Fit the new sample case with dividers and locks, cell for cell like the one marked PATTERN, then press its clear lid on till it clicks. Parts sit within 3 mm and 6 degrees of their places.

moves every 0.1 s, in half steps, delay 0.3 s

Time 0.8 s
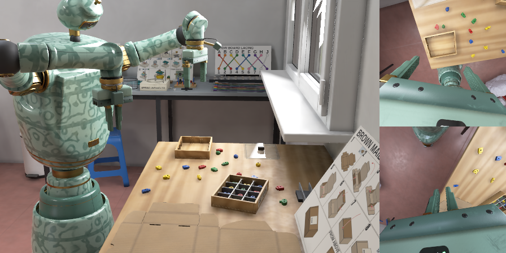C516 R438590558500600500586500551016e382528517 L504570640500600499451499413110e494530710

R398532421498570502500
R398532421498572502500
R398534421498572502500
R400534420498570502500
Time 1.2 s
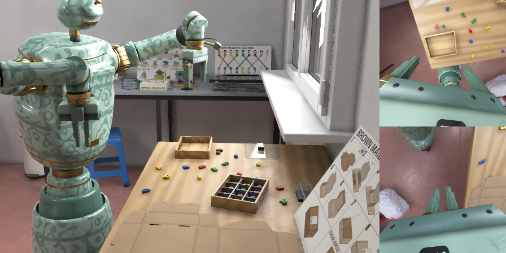C516 R418597541500600500600500502016e354539512 L504570640500600499451499413110e494530710

R400532420498570502500
R397532419498572502500e409562560
R397532419498572502500e425556560
R399534418498572502500e439546557
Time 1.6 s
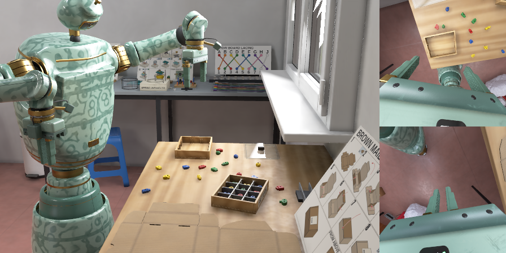C516 R397604524500600501588500452016e327554518 L504570640500600499451499413110e494530710

R399534418498570502500e450534552 L500500500
R397532419498570502500e461528546
R401530424498568502500e472522537
R408530429498564502500e479506525
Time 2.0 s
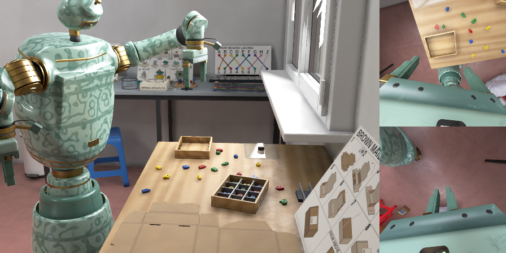C516 R377611506501600501552500414016e310566531 L504570640500600499451499413110e494530710

R427524441498552502500
R447516457498536502500
R469508474498520502500
R488502491498508500500
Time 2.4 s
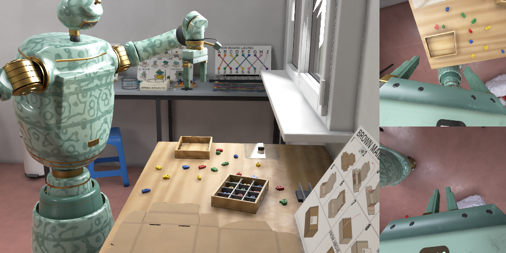C516 R357617491501600501506501400016e303570539 L504570640500600499451499413110e494530710

R498498498
hold
hold
hold
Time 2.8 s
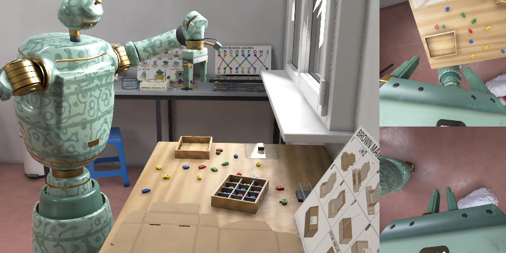C516 R352619486500600500493500400016e303570540 L504570640500600500451499413110e494530710

hold
B500498504
B500495510
B501491518
B501488525
B501484532
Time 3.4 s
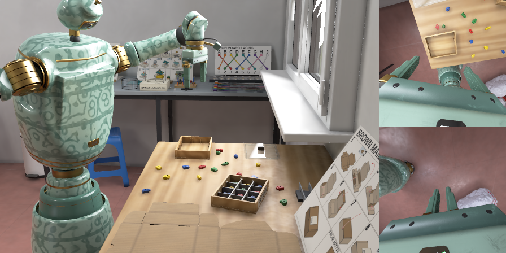C516 R353619486500600500494500400016e303570539 L504570641500600499452499412110e494530710

B501481538
B502478544
B503475551
B503472556
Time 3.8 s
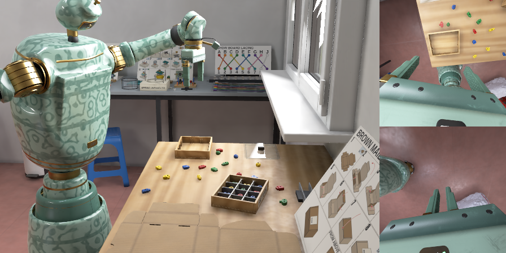C516 R364619480500600500502500400016e309570530 L502570646500600499459499409110e488530714

B503470562
B503467567
B504465571
B504464574
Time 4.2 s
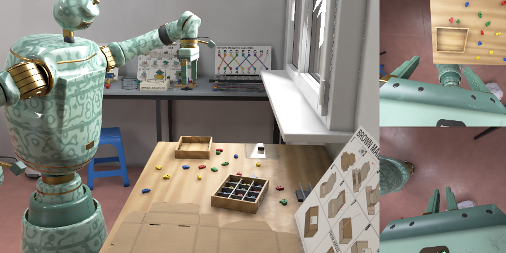C516 R387619470500600500517500401016e323570513 L497570656500600499473499404110e473530721

B504462577
B505460581
B505459583
B505458585
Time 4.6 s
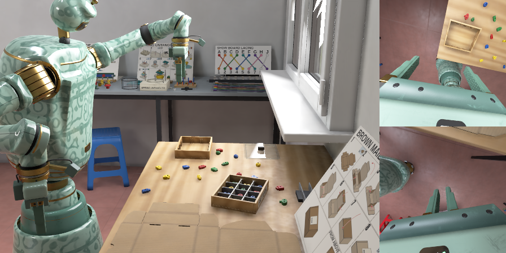C516 R419619464500600500538500407016e348570493 L488570669500600499494499400110e452530727

B505458586
B505458586
B505458586
B505458585
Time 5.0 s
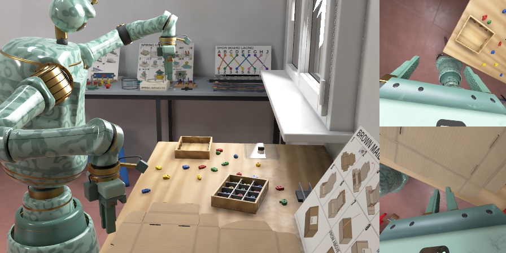C516 R459619465500600500560500420016e382570475 L474570681500600499519499402110e425530728

B506459583
B505459582
B505460580
B504462578
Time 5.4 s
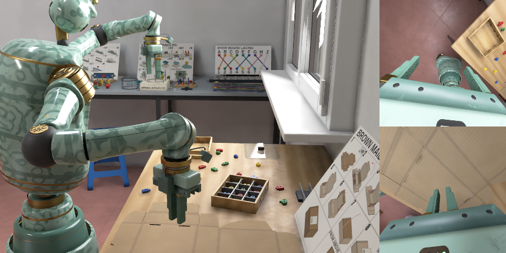C516 R497619476500600500578500437016e420570467 L458570689500600499543499410110e398530723

B504464574
B504466569
B504468565
B503471560
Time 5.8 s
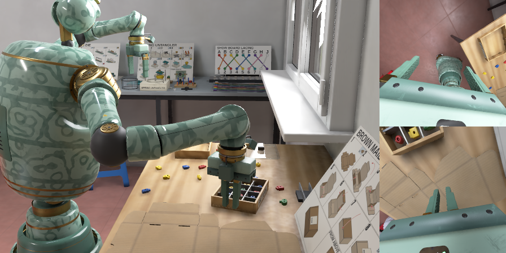C516 R529619495500600500590500457016e457570468 L441570693500600499563499422110e375530711

B502473554
B502476548
B502479542
B502483536
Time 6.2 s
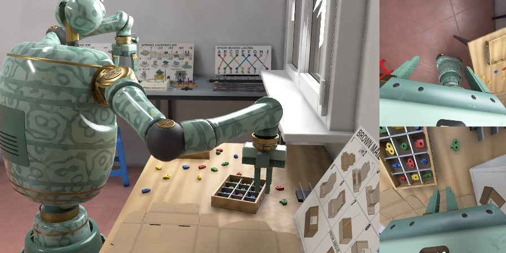C516 R551619515500600500597500475016e486570475 L428570693500600500576499436110e358530698

B501486530
B500489523
B500492515
B500496508
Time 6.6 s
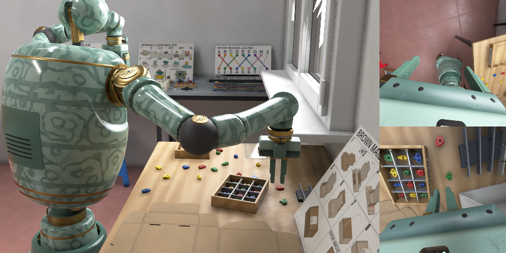C516 R563619530500600500599500487016e504570483 L419570692500600500584499445110e349530688

hold
hold
hold
hold
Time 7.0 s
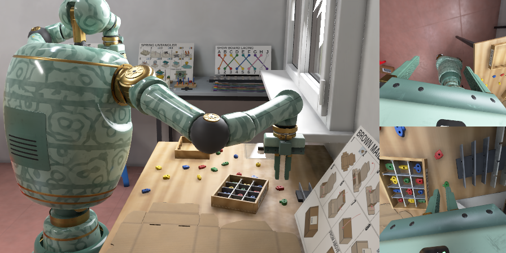C516 R566619535500600500600500491016e511570487 L416570691500600500586499449110e346530683

R516502498
R534506498
R559512499
R582514498
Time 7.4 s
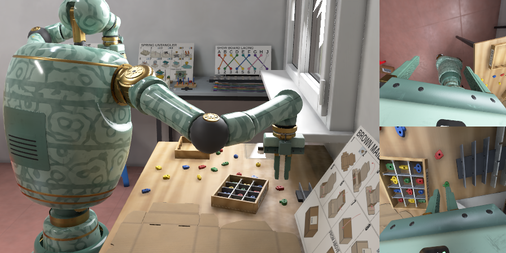C516 R566619535500600500600500490016e511570487 L416570691500600500586499449110e346530683

R600518498
R610520497
R608518496
R597512494
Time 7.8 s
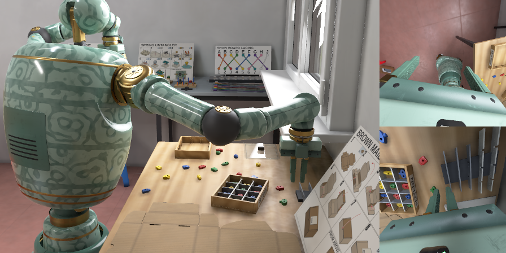C516 R580621535499600500600501490016e518567493 L416570691500600500586499449110e346530683

R575506495499500496500
R552502496
R526502498499498496500e514500534
Re501510506
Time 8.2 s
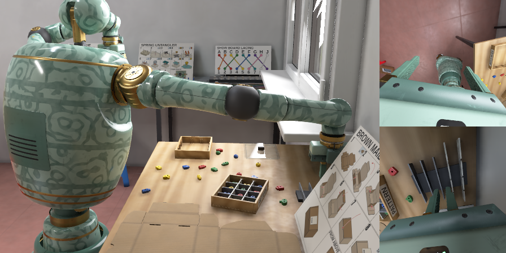C516 R601625535499600500600501491016e533557510 L416570691500600500586499449110e346530683

hold
hold
hold
hold
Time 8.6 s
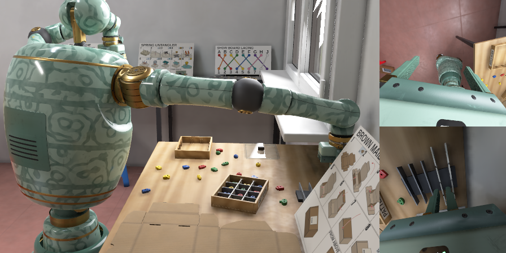C516 R606626535500600500600500492016e537554519 L416570691500600500586499449110e346530683

hold
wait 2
R497516503
R495532503
R497536503
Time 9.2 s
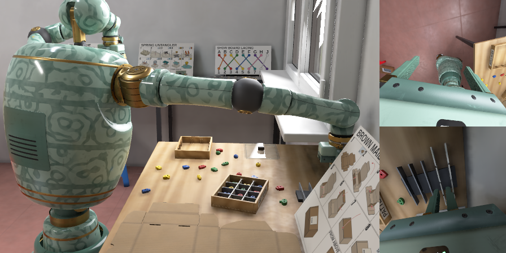C516 R606626535500600500600500492016e537554519 L416570691500600500586499449110e346530683

R498532500500502500500
R500520500
hold
hold
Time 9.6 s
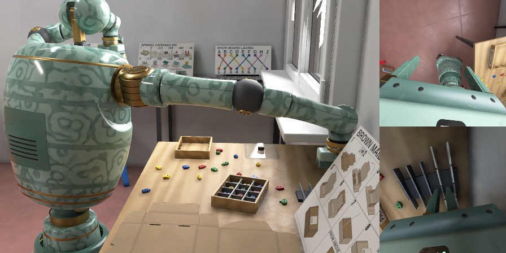C516 R605632536500600500600500492016e537555520 L416570691500600500586499449110e346530683

hold
R498498498500500500484
hold
hold
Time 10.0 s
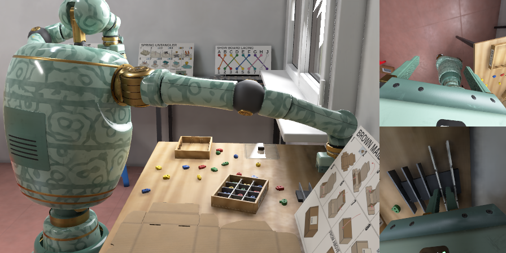C516 R605634536500600500600500491016e538556522 L416570691500600500586499449110e346530683

R500500500
hold
hold
hold
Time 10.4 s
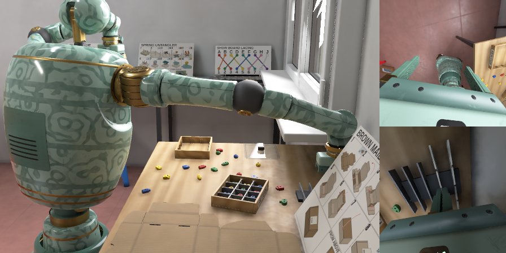C516 R605634536500600500600500491002e538556522 L416570691500600500586499449110e346530683

R490500500
R480500501
R472500502
R470500503
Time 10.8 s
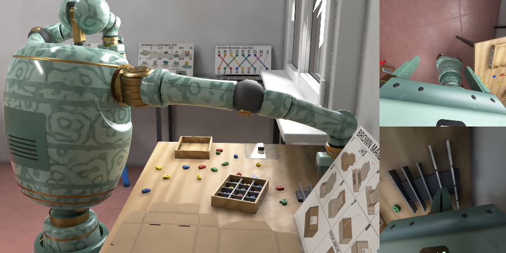C516 R605634536500600500600500491002e538556522 L416570691500600500586499449110e346530683

R472502504
R476502503
R484502502
hold
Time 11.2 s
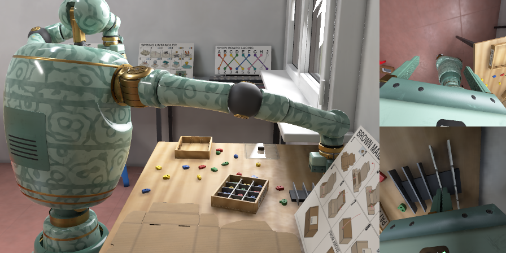C516 R600634536500600500600500491002e535556514 L416570691500600500586499449110e346530683

hold
hold
R500484498
R496464501
R487442507500498502500
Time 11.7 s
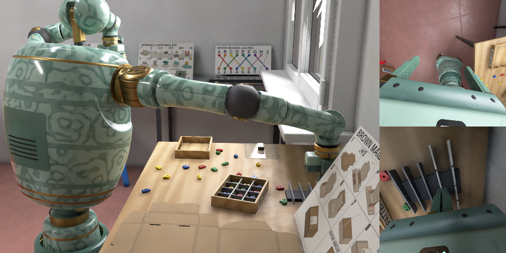C516 R597634537500600500600500491002e533557511 L416570691500600500586499449110e346530683

R471432517
R436452535501498504500
R405478552501496506500
R387496563500494508500
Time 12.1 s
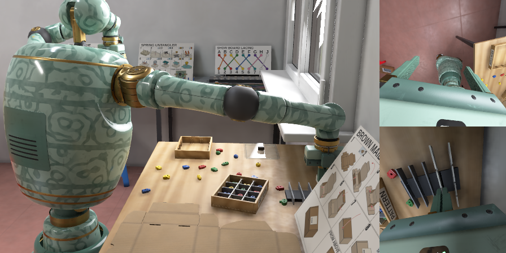C516 R596627537500600500600500491002e531557508 L416570691500600500586499449110e346530683

R385500563500494508500
R386500567502494508500
R389500572502494510500e493504495
R396502583502494510500e509504514
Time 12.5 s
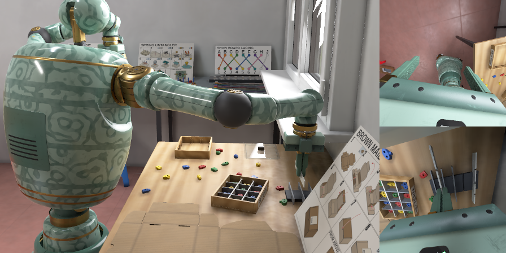C516 R579621546498600500600502494002e525558499 L416570691500600500586499449110e346530683

R406504593502494508500e526498533
R416504601500494508500
R426504607500494508500
R433504612502494508500
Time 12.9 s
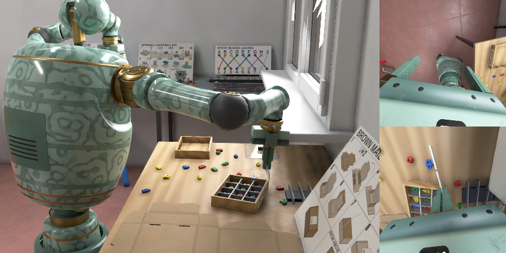C516 R556621561494600500600506498002e524559498 L416570691500600500586499449110e346530683

R436504613502494508500
R436504613502494508500
R436504615501496506500
R438506615501496506500e526482623
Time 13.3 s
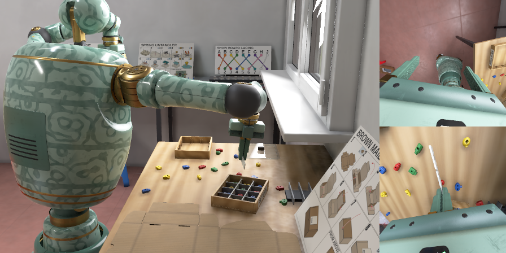C516 R540622583489599499599511503002e534555512 L416570691500600500586499449110e346530683

R436506615501494506500
R438504615501494506500
R436504613500494508500
R440504606
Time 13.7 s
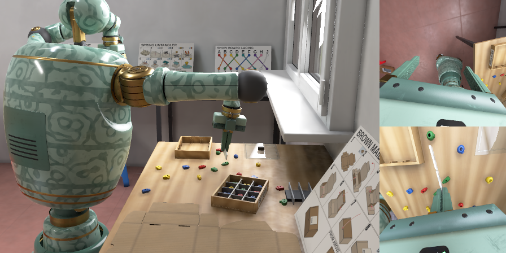C516 R527623606485599498599515507002e541550537 L416570691500600500586500449110e346530683

R447506592501496506500
R462512566
R476518538
R490514519
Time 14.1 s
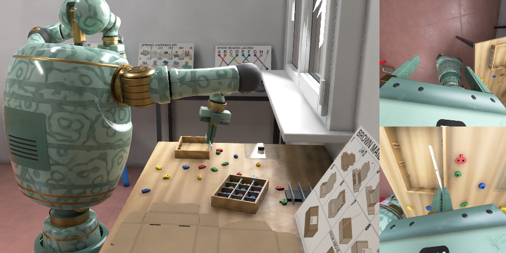C516 R514624629481598497598519510002e540550562 L416570691500600500586499449110e346530683

hold
R498500500
hold
hold
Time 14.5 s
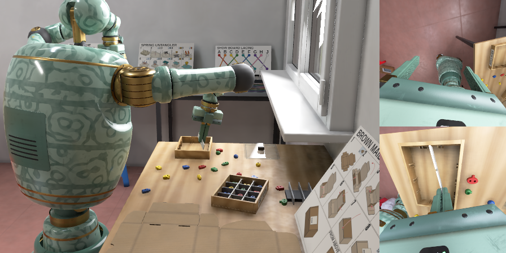C516 R508626639479598497597521512002e538552573 L416570691500600500586499449110e346530683

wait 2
R498500498500498500500
R494500499502498500500
R490502502
R494502501
R496504499
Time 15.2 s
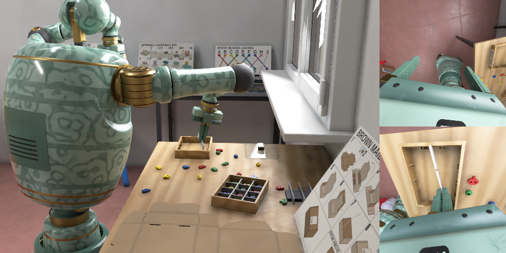C516 R508627639479598497597521513002e538553573 L416570691500600500586499449110e346530683

R498508498
R498508498500506500500
R498504498500516500500
R496502499502526500500
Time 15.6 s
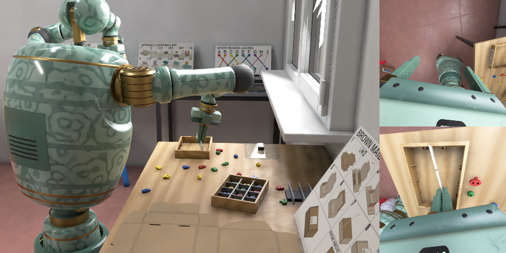C516 R506628640479598498597521513002e537553573 L416570691500600500586499449110e346530683

R496502499500530500500
R496500499500526500500
R498502498
R500504500500506500500
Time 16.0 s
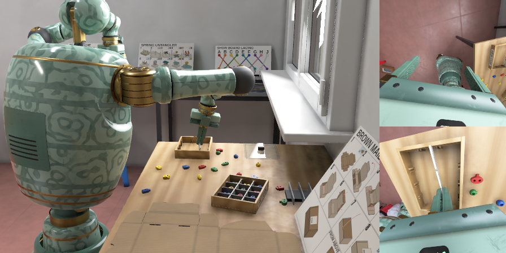C516 R506629639480598501598520500002e538554572 L416570691500600500586499449110e346530683

R500506500
R500506500
R502506500
R504504499
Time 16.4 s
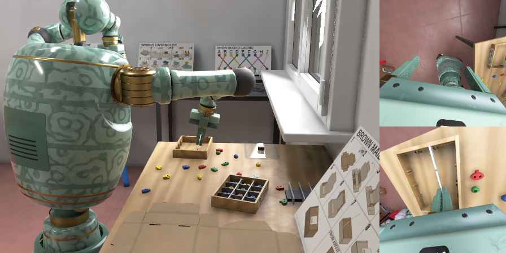C516 R505629639480598504597521491002e538555571 L416570691501600500586499449110e346530683

R506504499
hold
R506504499
hold
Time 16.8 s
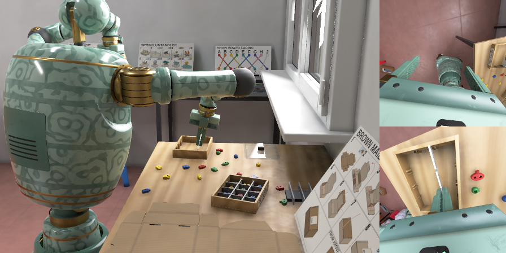C516 R506630639479598504597521491002e538555571 L416570691501600500586499449110e346530683

hold
R500500500499500496500
R498500500499500486500
R496502501497500478500
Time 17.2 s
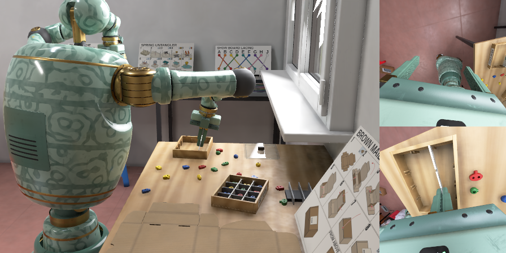C516 R506630639480598503597521491002e538556571 L416570691500600500586499449110e346530683

R496502499498498472500
R496500499498498474500
R498500498499500486500
R500498500499500496500
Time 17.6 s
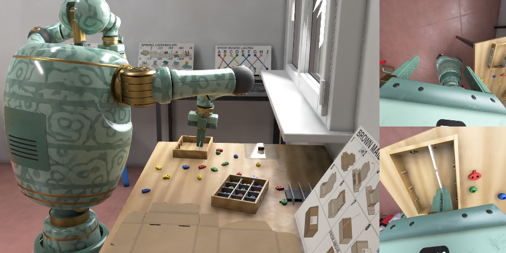C516 R506631640491600502599509490002e538554573 L416570691500600500586499449110e346530683

hold
hold
hold
hold
